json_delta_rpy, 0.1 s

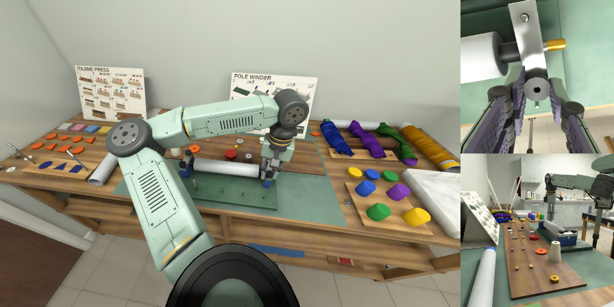R 572 -124 105, 0 0 -100, -29 -96 0, 24. Base. Head 2 45. Camera 237 2 530, 71 2 -71, 3 -100 0

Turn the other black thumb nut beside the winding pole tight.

{"arm": {"position": {"x": 0.1, "y": 0.4, "z": 0.0}, "rotation": {"roll": 0.1, "pitch": 0.5, "yaw": -11.4}, "grip": 0.00}}
